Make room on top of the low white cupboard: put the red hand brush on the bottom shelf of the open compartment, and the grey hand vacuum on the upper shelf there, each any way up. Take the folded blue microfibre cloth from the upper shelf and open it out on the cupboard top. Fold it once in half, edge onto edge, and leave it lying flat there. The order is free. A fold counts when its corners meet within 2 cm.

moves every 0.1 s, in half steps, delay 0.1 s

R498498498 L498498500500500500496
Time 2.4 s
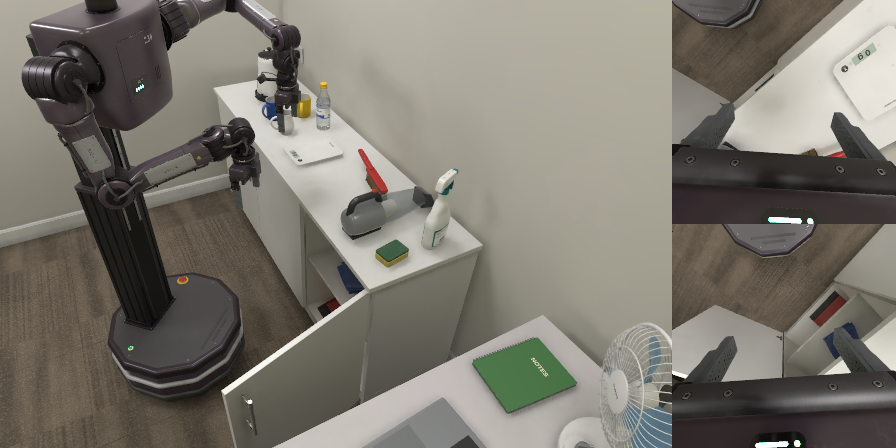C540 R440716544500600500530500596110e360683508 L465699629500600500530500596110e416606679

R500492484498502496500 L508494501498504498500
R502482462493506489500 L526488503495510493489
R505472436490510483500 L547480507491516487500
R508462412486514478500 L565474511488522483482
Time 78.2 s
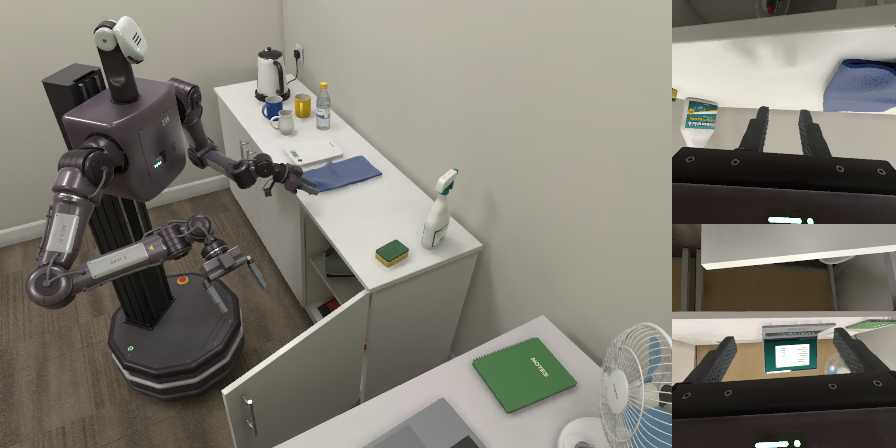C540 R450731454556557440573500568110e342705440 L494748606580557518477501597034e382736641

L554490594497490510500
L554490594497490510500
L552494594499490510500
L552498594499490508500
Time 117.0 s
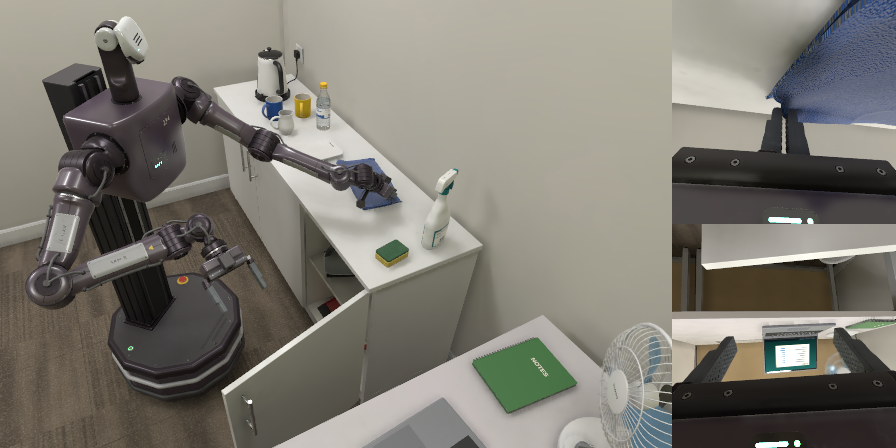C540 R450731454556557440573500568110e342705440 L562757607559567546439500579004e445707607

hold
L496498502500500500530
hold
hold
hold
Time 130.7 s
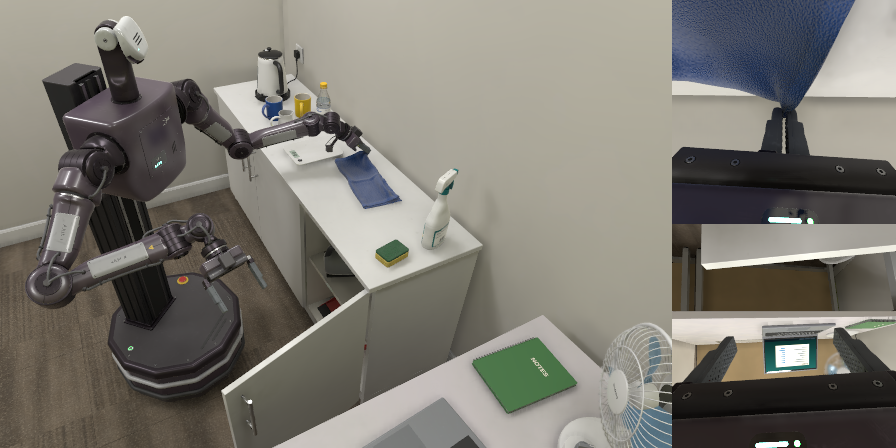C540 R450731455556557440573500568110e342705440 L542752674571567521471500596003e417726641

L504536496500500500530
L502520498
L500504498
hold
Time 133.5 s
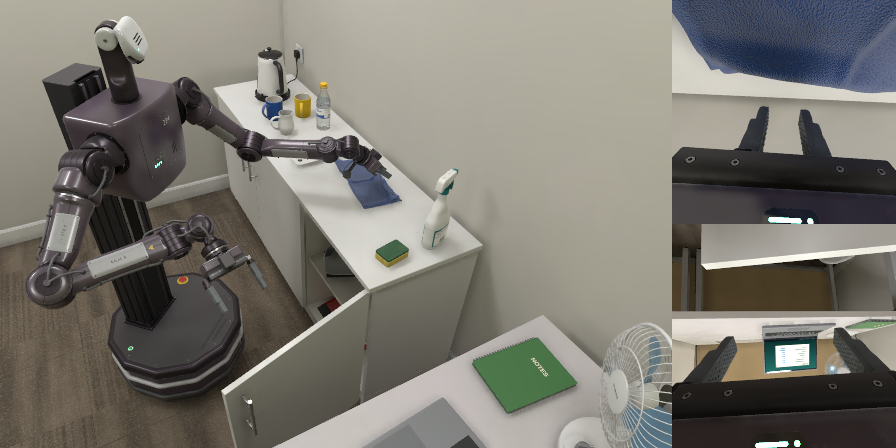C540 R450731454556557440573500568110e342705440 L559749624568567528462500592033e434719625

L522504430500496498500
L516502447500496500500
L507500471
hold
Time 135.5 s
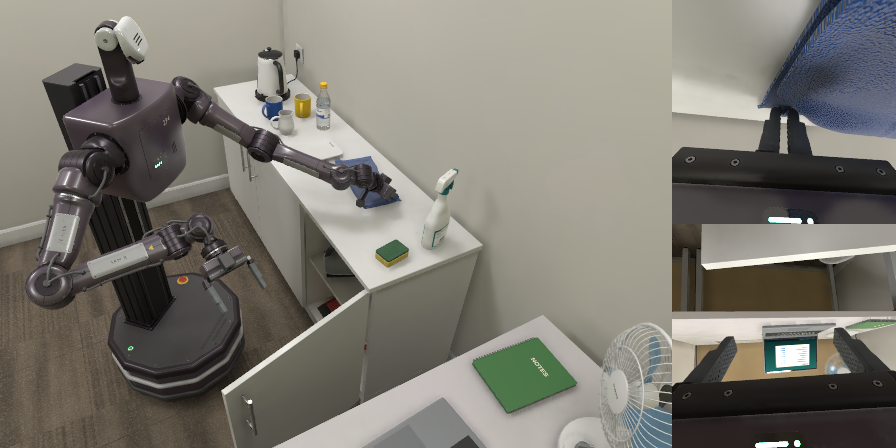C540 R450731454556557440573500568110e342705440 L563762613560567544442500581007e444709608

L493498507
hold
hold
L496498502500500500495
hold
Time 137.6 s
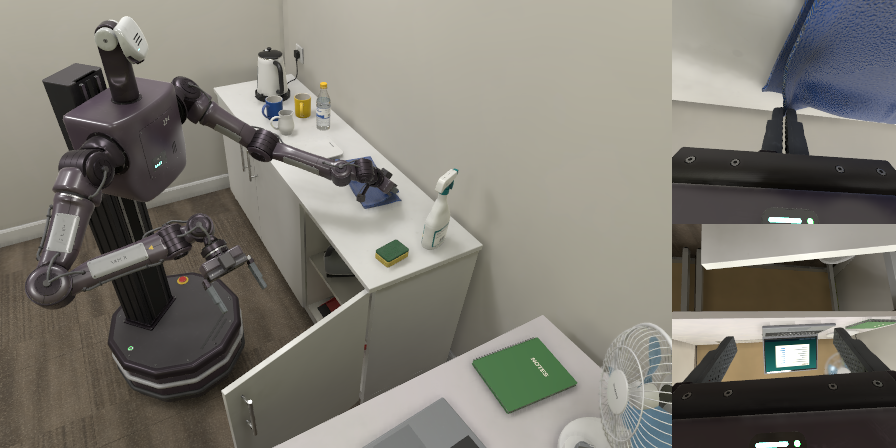C540 R450731454556557440573500568110e342705440 L564756612560567544442500581003e444709609

hold
hold
hold
L499486492500504500500
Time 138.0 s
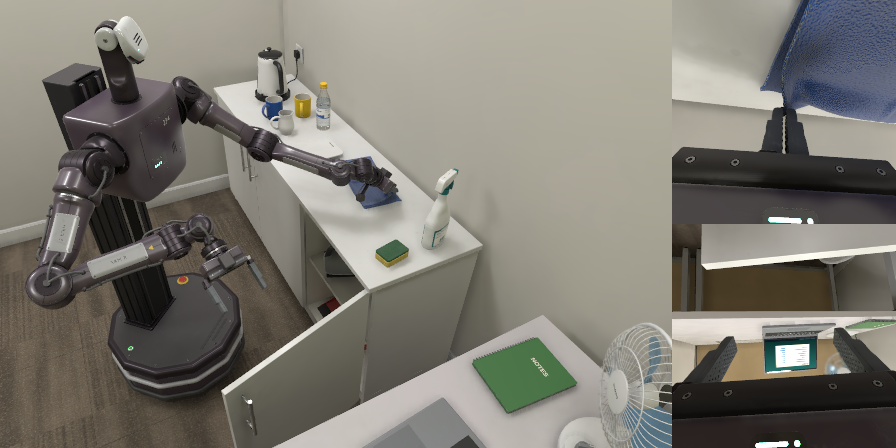C540 R450731454556557440573500568110e342705440 L563756613560567544442499581003e444709610

L502472482500508500500
L502466480500508500500
L502468482500508500500
L499480490498506498500
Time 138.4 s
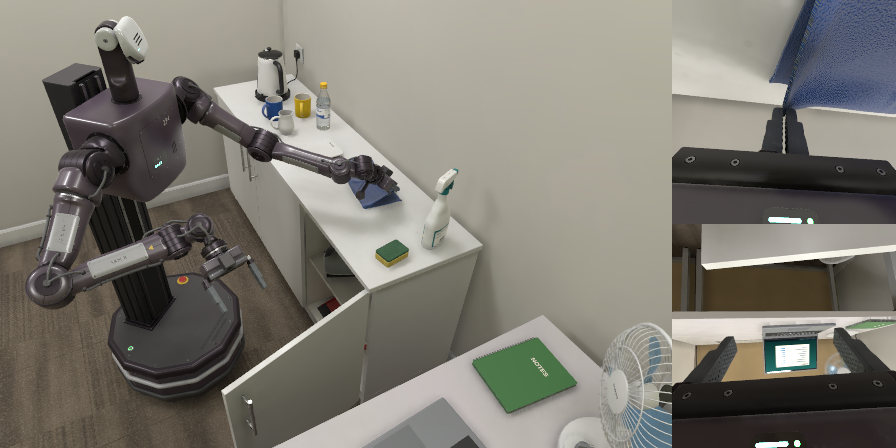C540 R450731454556557440573500568110e342705440 L564751609562567541445499584003e444709610

L498492498
hold
hold
hold
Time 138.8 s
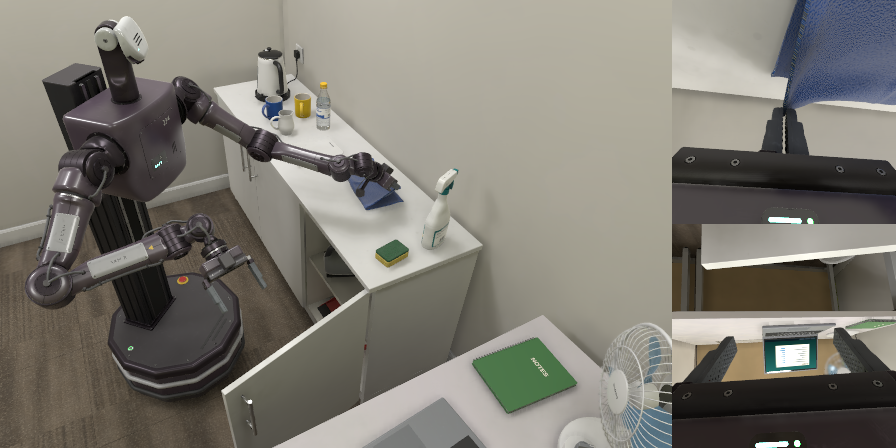C540 R450731454556557440573500568110e342705440 L564749608563567539447500585003e443710611

hold
L500512500500504500500
L504528500500506500500
L504536500500506500500
L504532500500506500500
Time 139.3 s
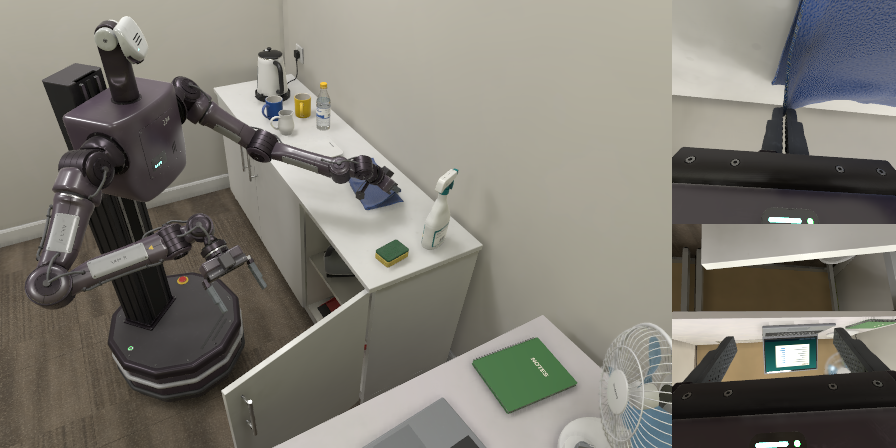C540 R450731454556557440573500568110e342705440 L565754608564567537450500587003e443710610

L504532502500506500500
L504528502500506500531
L500518500
hold
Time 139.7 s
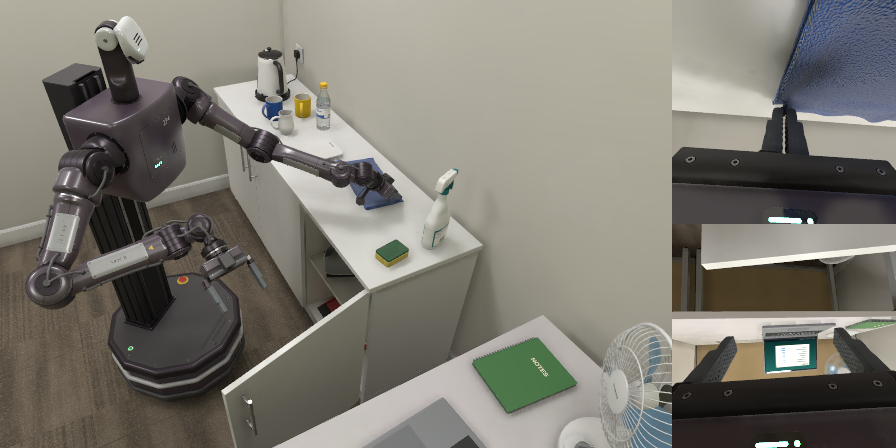C540 R450731454556558440573500568110e342705440 L567760608566567535453500588003e444709608

hold
hold
hold
L496494502
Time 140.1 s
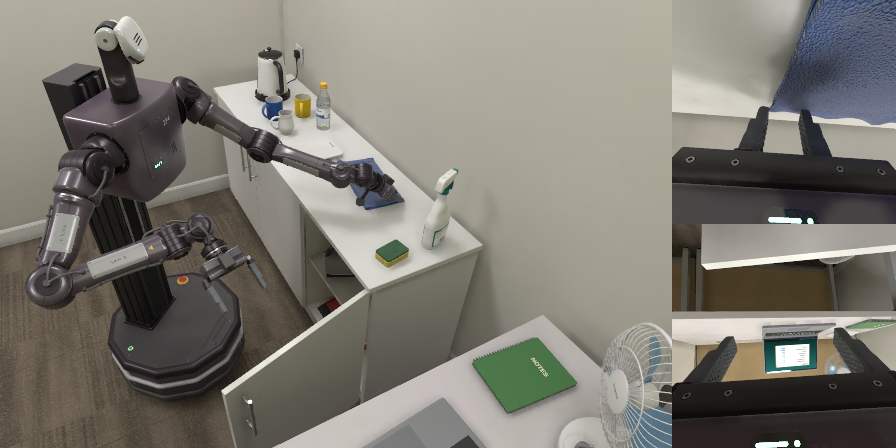C540 R450731454556557440573500568110e342705440 L567760608566567535453500588034e444709608

L492476501
L486456500e491512523
L482448500
L484450500
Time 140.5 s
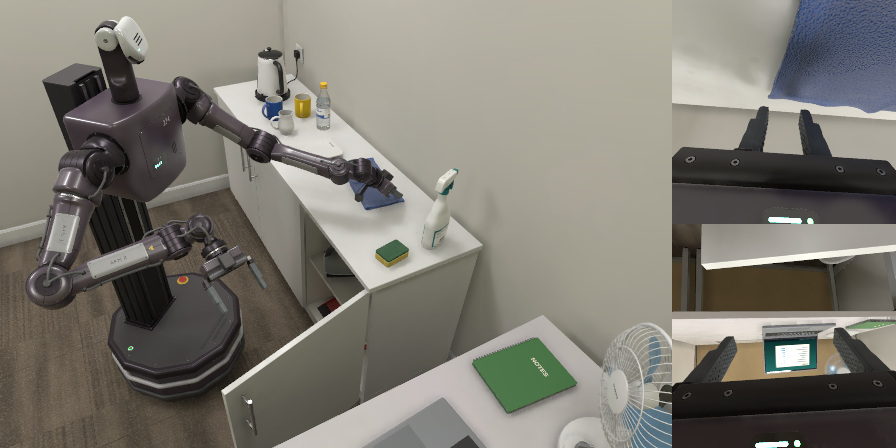C540 R450731454556557440573500568110e342705440 L565754607566567535453500588034e442711612

L490468501
hold
hold
hold
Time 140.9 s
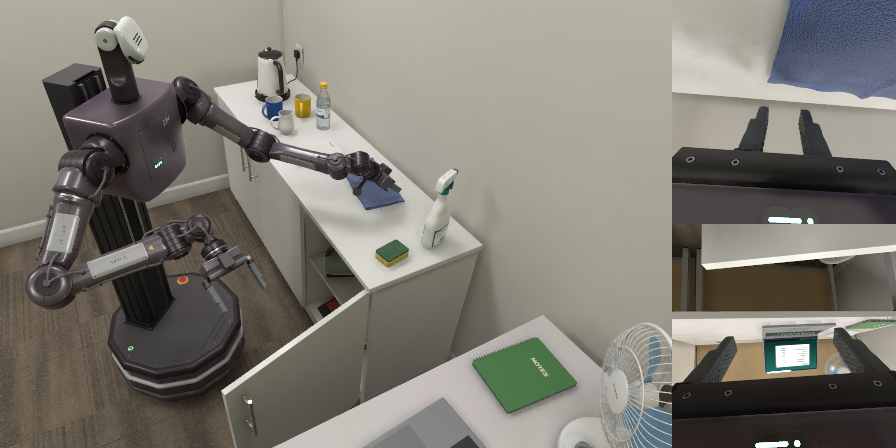C540 R450731454556558440573500568110e342705440 L563749607566567535453500588034e441713614

hold
hold
L486498521500502500504
L473500543500504500512
L461500564498504500500
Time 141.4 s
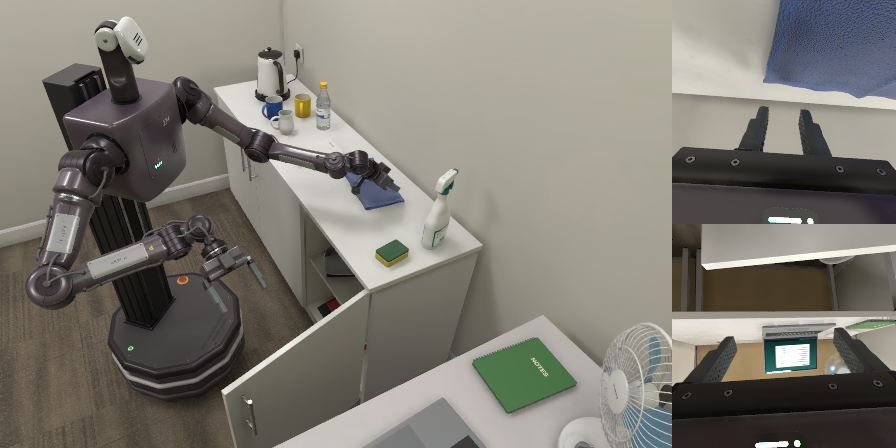C540 R450731454556558440573500568110e342705440 L561749612566567534455500589034e438716619

L453498577498506500519
L448498585500506502500
L448500585500506502507
L449502583500506502500
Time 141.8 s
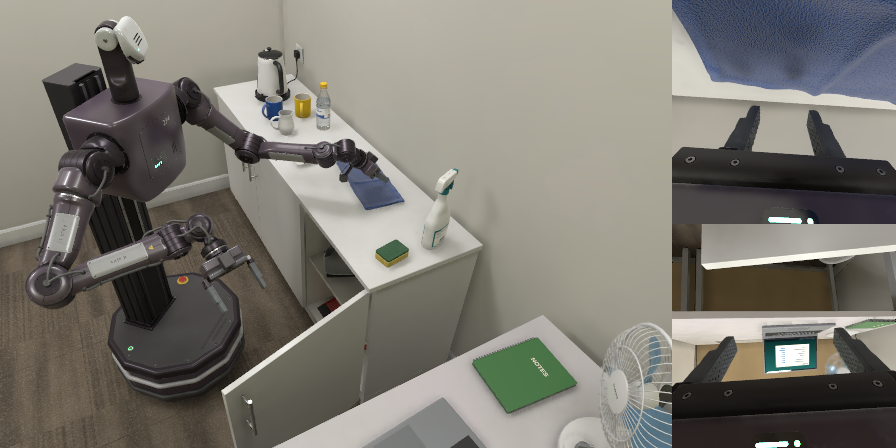C540 R450731455556557440573500568110e342705440 L550749629567568530459500591058e425725630

L449502583500506502500
L451502583500506500500
L451506583500506500500
L449508583500506502500
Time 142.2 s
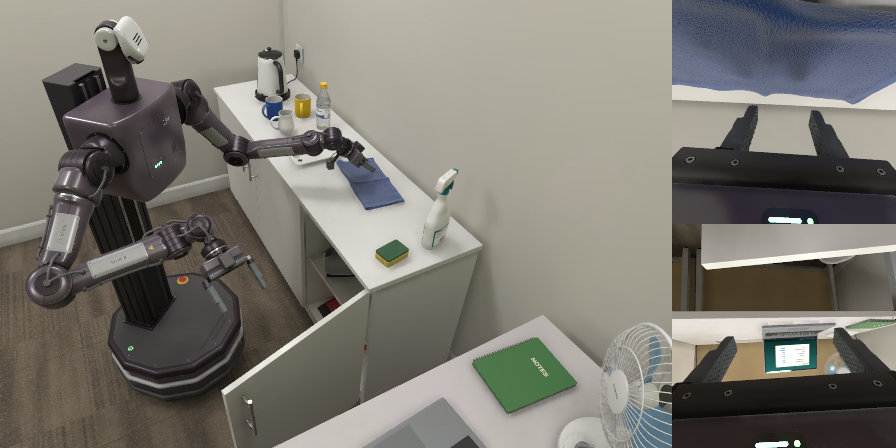C540 R450731454556557440573500568110e342705440 L539750648568568527464500593058e413731634

L451508579498506502503
L459506566500506500500
L468504549500504500500
L483502526
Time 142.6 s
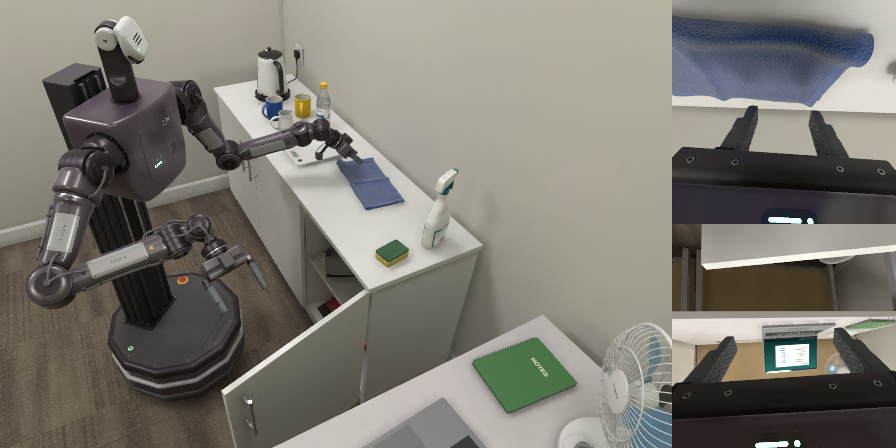C540 R450731455556557440573500568110e342705440 L530752663569569523468500595058e406735633

L495498508
hold
hold
hold
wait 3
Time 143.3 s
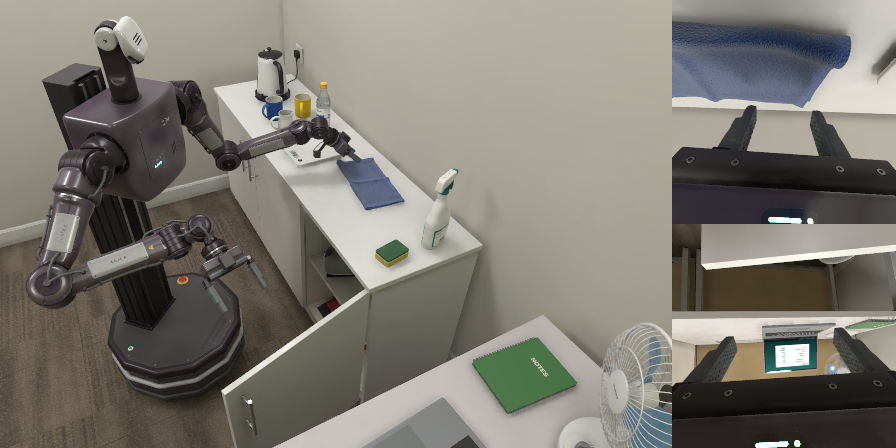C540 R450731455556557440573500568110e342705440 L530752664568569523468500595061e406735633

L500498498
hold
hold
hold
L496508498
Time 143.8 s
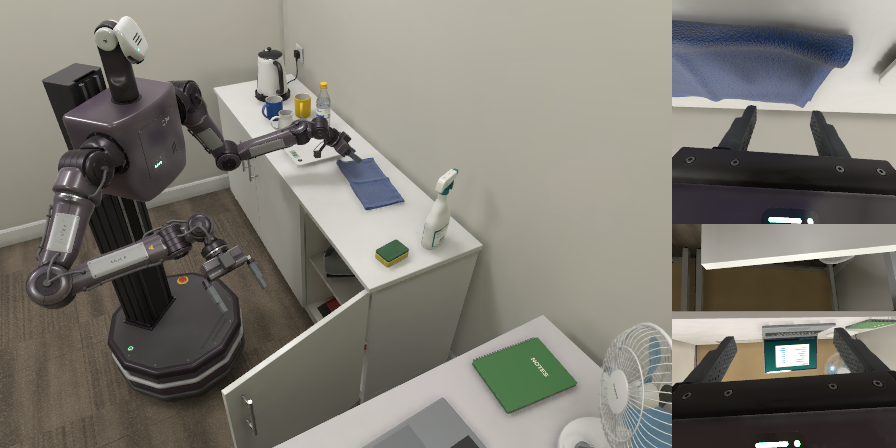C540 R450731455556557440573500568110e342705440 L530752664568569523468500595061e406735633

L492520497
L490532497e487502509
L486538496
L480530496
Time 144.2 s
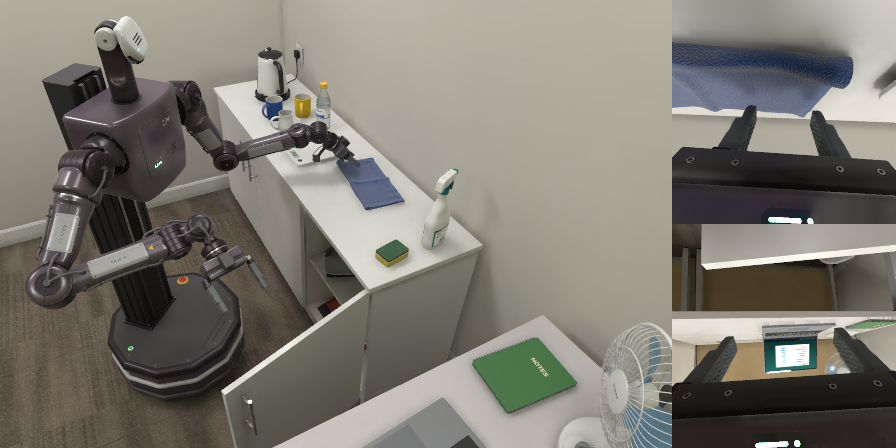C540 R450731454556557440573500568110e342705440 L529757663568569523468500595061e404735634

L475518493
L473506493
L473500493
L473498491500500502497
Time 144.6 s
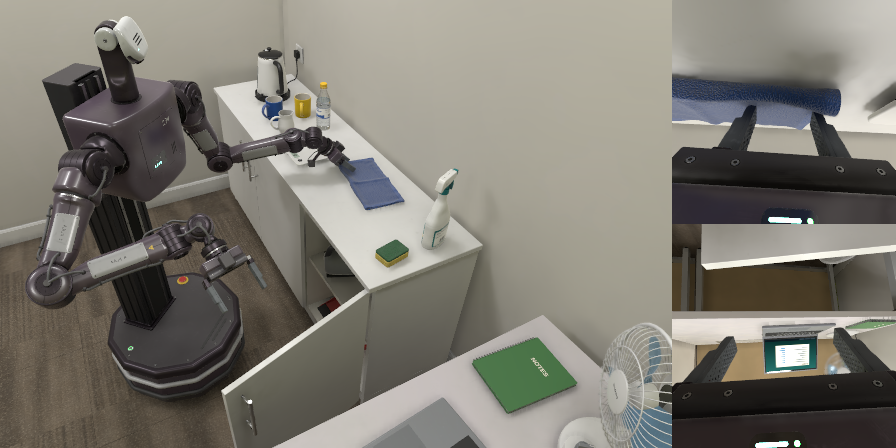C540 R450731454556557440573500568110e342705440 L523761661568569523468500595061e397737633

L475498491
L479498494
L482496496
L488476499
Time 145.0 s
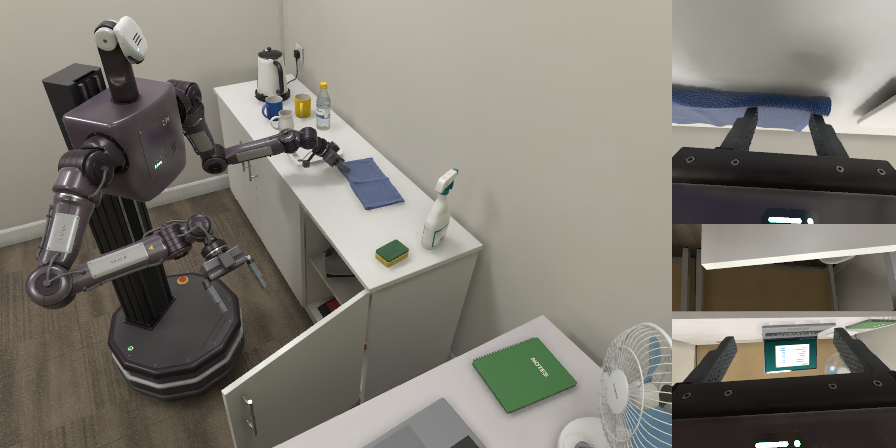C540 R450731454556557440573500568110e342705440 L518761660568570523468500595058e393738632

L492454499
L494442499
L496446498500500500503
L496466500
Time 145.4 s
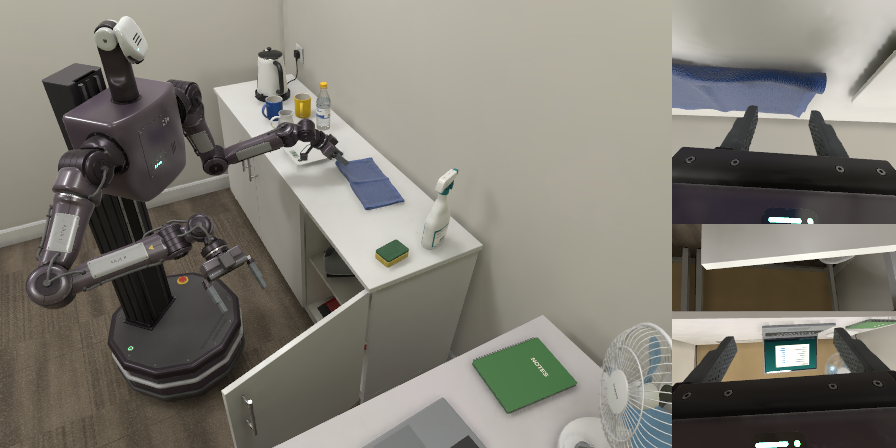C540 R450731454556557440573500568110e342705440 L517750659568570523468500595058e395738631

hold
hold
hold
L500498500
hold
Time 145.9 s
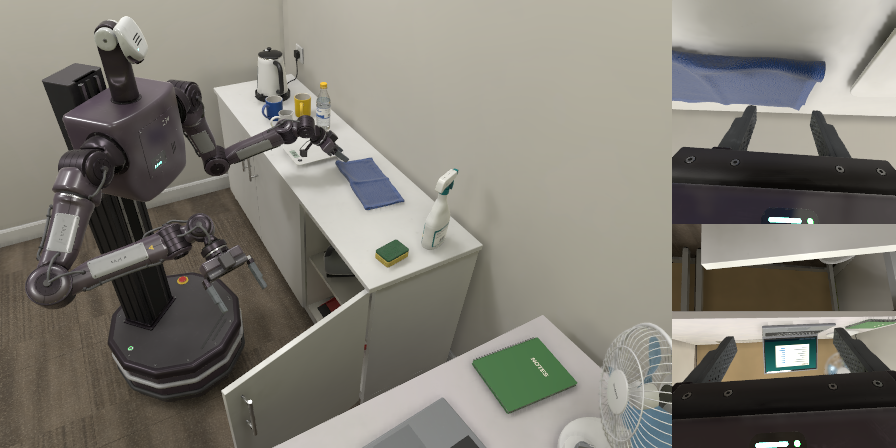C540 R450731454556557440573500568110e342705440 L517749660568570523468500595061e396738630

hold
hold
L519502512500500498495
L541506527500502498486
L562512541500502498500
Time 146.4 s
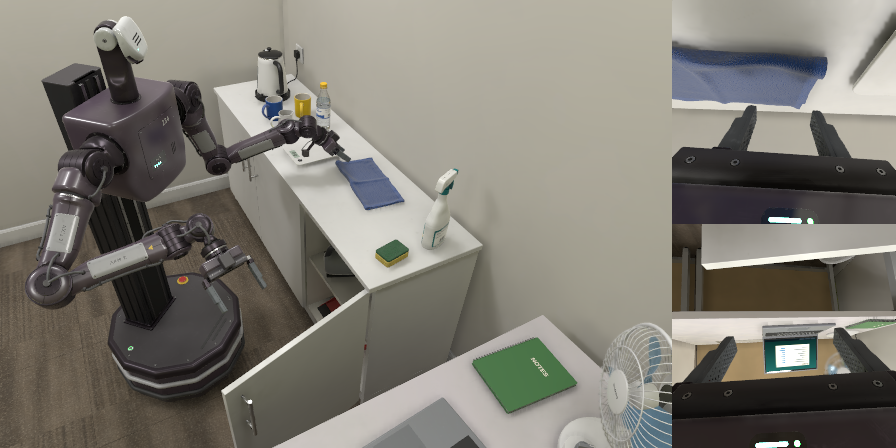C540 R450731454556557440573500568110e342705440 L522750662568569523468500595057e400737631

L577516549500502496482
L583516553502502496500
L579514553502502496495
L566510543
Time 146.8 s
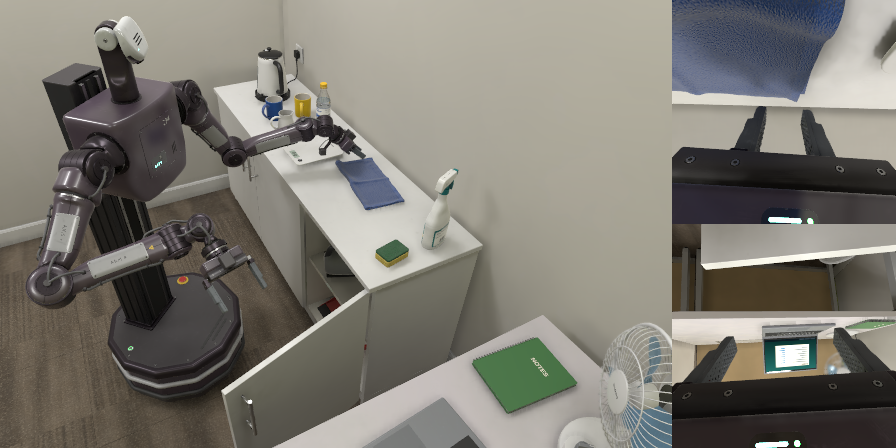C540 R450731455556557440573500568110e342705440 L540754674570568523470500595034e415729637

L549508532
L524502517500500498500
hold
hold
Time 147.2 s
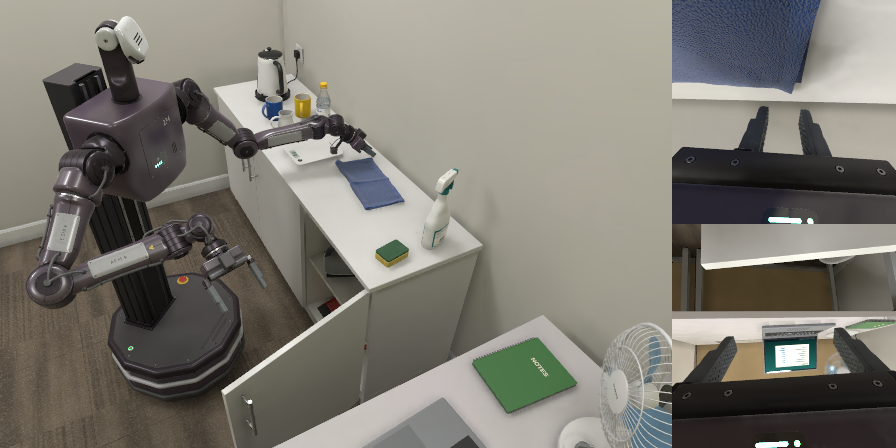C540 R450731455556557440573500568110e342705440 L547755678571567522470500595034e421724639

hold
hold
hold
L498514498
L500528498
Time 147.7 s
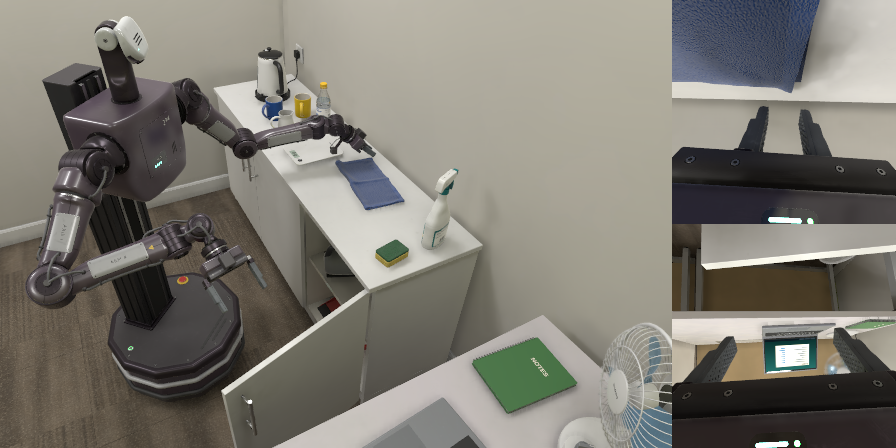C540 R450731455556557440573500568110e342705440 L546756678571567522470500595034e421725639

L500534498
L502530498502500500487
L501518492
L502504486500500500475
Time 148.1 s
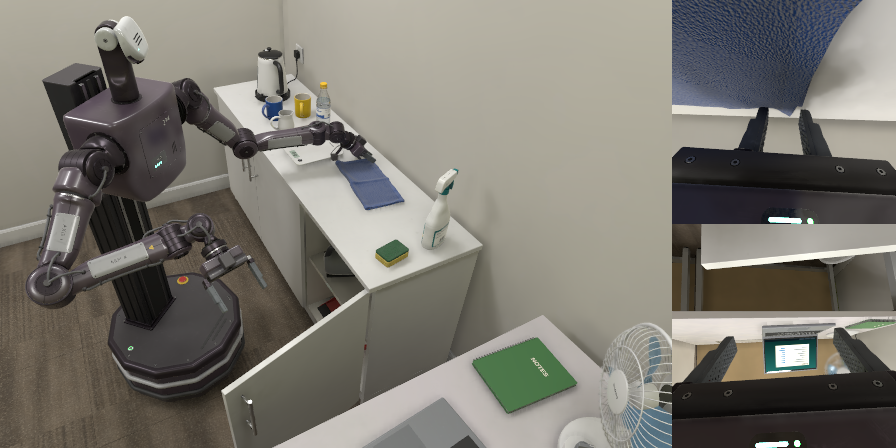C540 R450731455556557440573500568110e342705440 L547763677571567523470499595034e422724639

L502500480
L504498482
L501500490
L498500496500500500497
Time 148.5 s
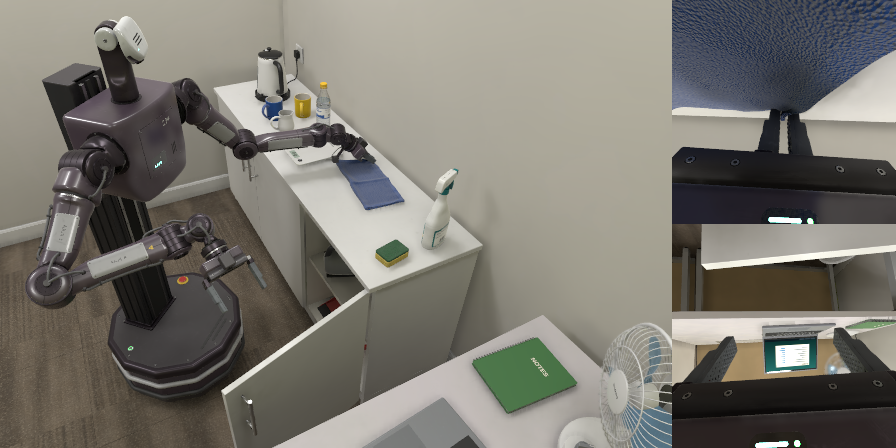C540 R450731454556557440573500568110e342705440 L548763674571567523470500595008e422725637

hold
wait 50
L498496500
L494486499
L490474497
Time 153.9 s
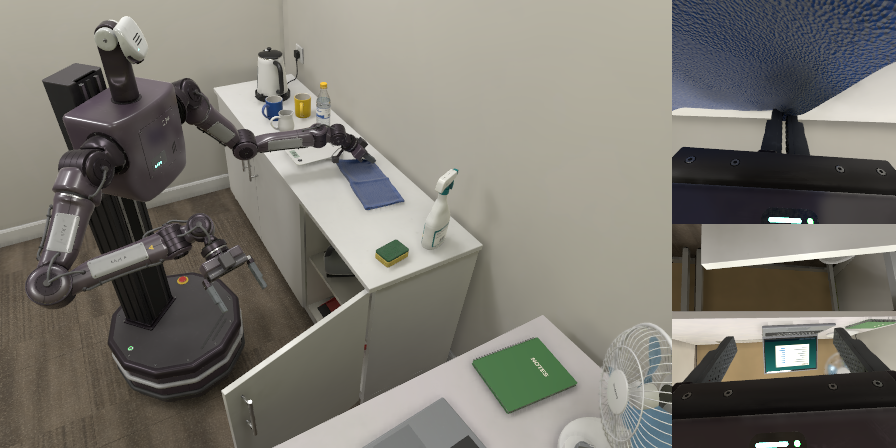C540 R450731455556557440573500568110e342705440 L548763674571567523470500595004e422725637

L488466497
L488466497
L492478497
hold
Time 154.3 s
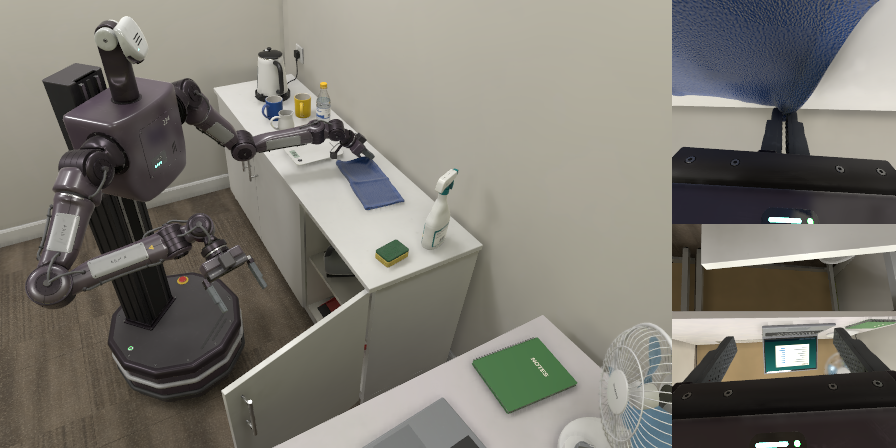C540 R450731455556557440573500568110e342705440 L546756673571567523470500595004e420726637

hold
L492514501
L486526500500500498530
L488518499
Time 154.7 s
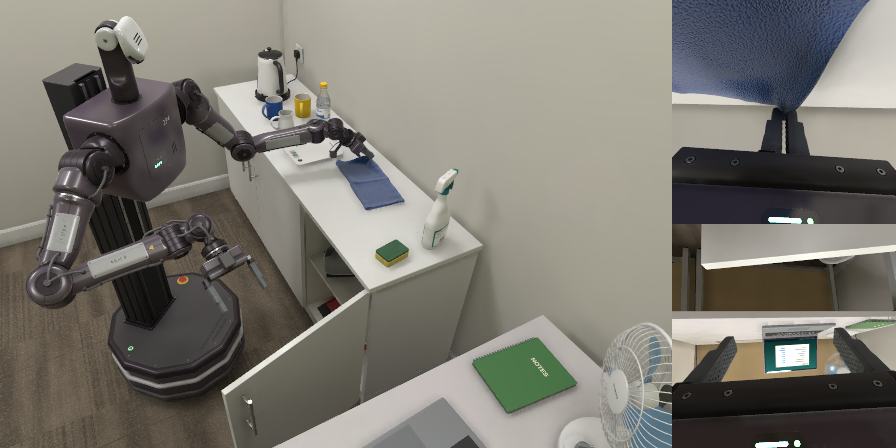C540 R450731455556557440573500568110e342705440 L545759673571567523470500595004e418727637

L496502500
hold
hold
hold
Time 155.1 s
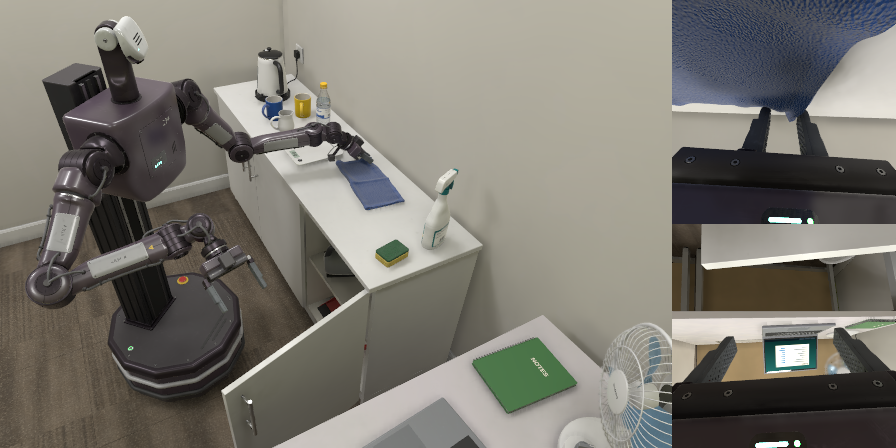C540 R450731455556557440573500568110e342705440 L544760673571566523470500595034e418728637

L496494500
L494476499
L490456499
L488446499
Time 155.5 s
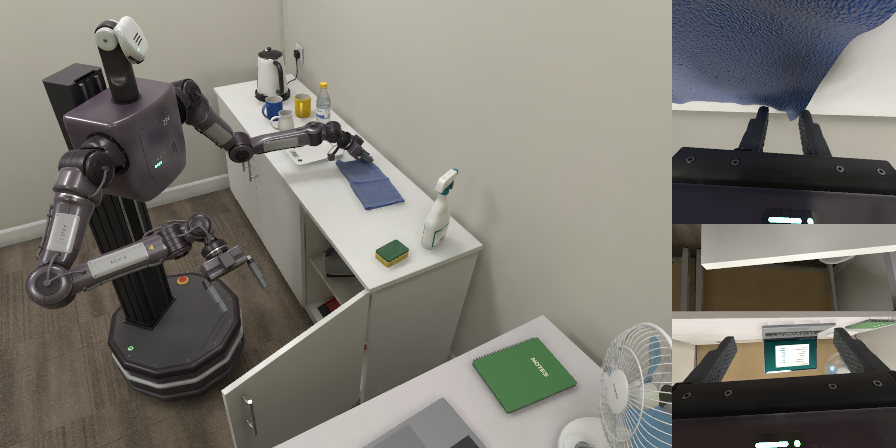C540 R450731455556557440573500568110e342705440 L544758673571566523470500595034e418728637

L488452499
L492470499
L496488500
hold
